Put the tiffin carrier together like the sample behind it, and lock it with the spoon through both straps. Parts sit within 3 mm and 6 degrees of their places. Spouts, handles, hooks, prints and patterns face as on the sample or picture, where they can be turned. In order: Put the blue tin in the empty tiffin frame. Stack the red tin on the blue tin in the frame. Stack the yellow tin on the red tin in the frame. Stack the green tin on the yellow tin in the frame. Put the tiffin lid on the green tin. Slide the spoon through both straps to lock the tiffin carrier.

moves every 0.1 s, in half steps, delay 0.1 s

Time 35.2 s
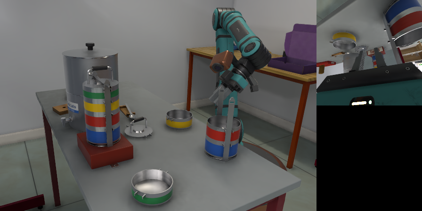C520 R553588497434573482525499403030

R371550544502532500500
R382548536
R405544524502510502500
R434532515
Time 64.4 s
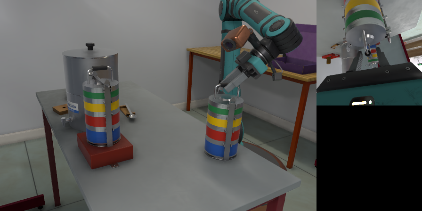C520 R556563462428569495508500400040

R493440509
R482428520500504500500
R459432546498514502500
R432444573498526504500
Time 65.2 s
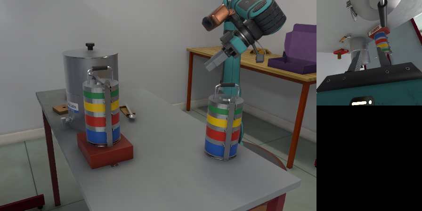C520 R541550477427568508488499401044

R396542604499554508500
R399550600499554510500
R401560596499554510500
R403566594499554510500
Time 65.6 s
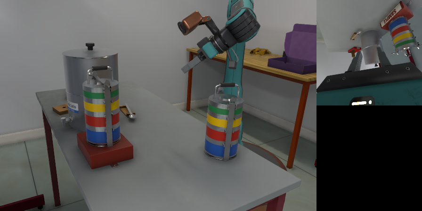C520 R525556492430566527462497408044

R406574590497552508500
R406578588497552508500
R408582585497552508500
R411586583499554510500
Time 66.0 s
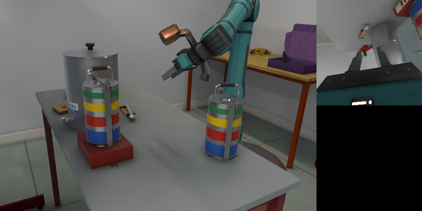C520 R511567506437564544438493422044

R413590579499554510500
R415592577499552508500
R415594575497552508500
R418598574497552508500
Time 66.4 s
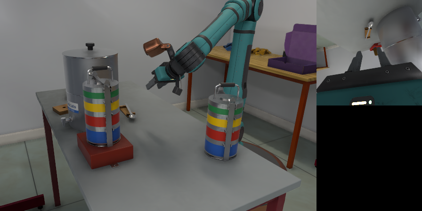C520 R497580517449562560419489442044

R418600570497550508500
R421600564499546508500
R432590553499534506500
R445574540500522504500
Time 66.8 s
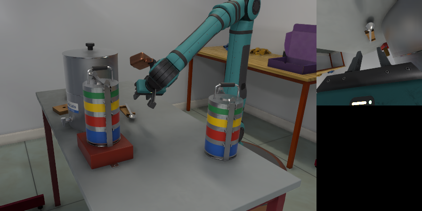C520 R485595528464561570408486465044

R465548524
R483526512
hold
hold
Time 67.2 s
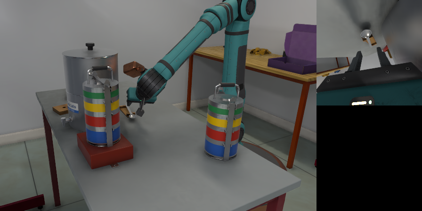C520 R479603532468561572406484471044

hold
hold
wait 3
R498514502500502500500
R494534501500504500500
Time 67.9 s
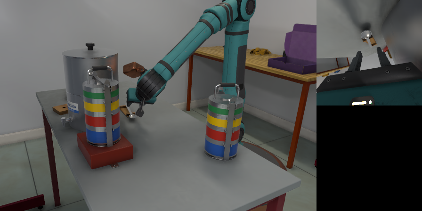C520 R479604532468561572406484471044

R490556501
R488566499
R492560499
R494546499
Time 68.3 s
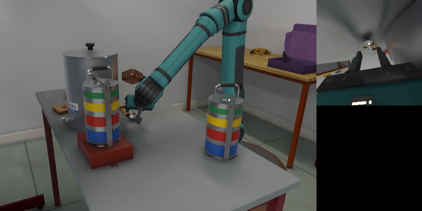C520 R477612532469561573405485473044

R498526500
R500512502
hold
R500500502500500500460
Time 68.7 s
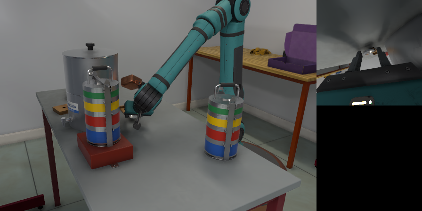C520 R477616531469561573405485473044

R500500500500500500460
R500498500500500500460
R502498500500500500490
R502498500500500500490
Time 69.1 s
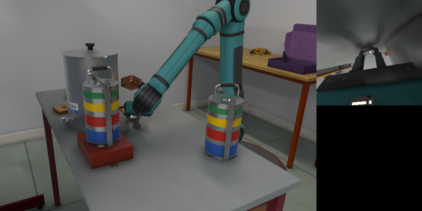C520 R476617531469561573405485473029

R502498500500500500490
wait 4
R510480505
R519462508
R540438518500492500500
R560428526500484500500
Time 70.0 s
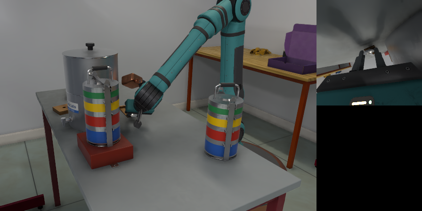C520 R478614532469561573405485473029

R563432529500470502500
R558444526500460502500
R546456519500452502500
R538462516500448500500
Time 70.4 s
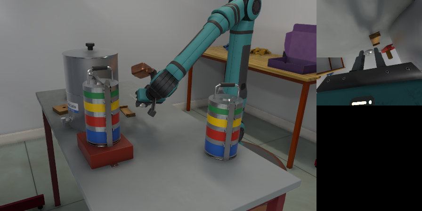C520 R487604536458561568410484459029

R537466514500448500500
R537466512500446500500
R537468512500446502500
R539468512500446502500
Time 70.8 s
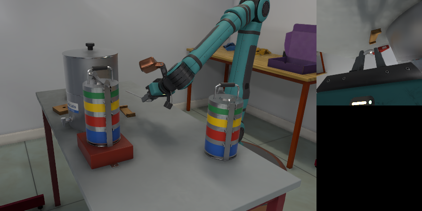C520 R492599538441561554425485436029

R539468510500446502500
R541468508500446500500
R541468508500446500500
R541468508498446500500
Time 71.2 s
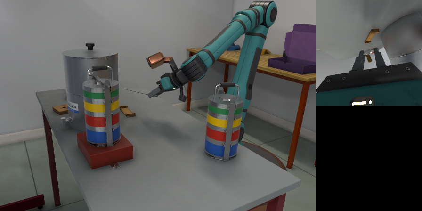C520 R498595539428560535446485417029

R543468509498446502500
R545466509498446502500
R546468507500446502500
R546470507500446500500
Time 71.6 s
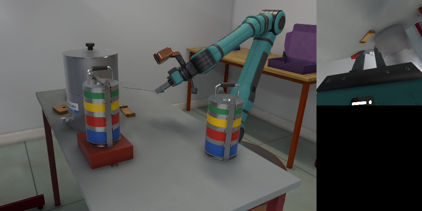C520 R504590540422561513472484405029

R546470505500446500500
R548472505498448500500
R546472505498450502500
R542474504498454502500
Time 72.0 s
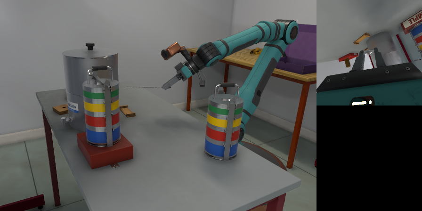C520 R511586541421561491499484401029

R538476504500460502500
R534478502500462502500
R532480501500464502500
R534480502500464502500
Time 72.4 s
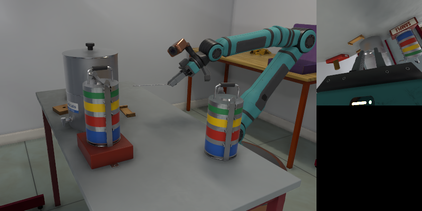C520 R517583542425561474521484403029

R536480502500462502500
R538480500500460502500
R538480500500458502500
R540480498500458502500
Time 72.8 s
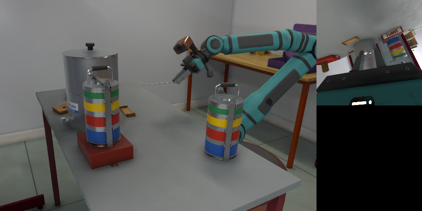C520 R523580543431560460539484409029

R542480500500458502500
R544482501500456500500
R546482501500456500500
R550484501498452500500
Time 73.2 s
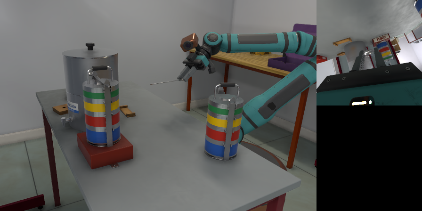C520 R530578543441560446558485420029

R554484502498450500500
R560488500498446500500
R562490501500444498500
R564496499500444498500
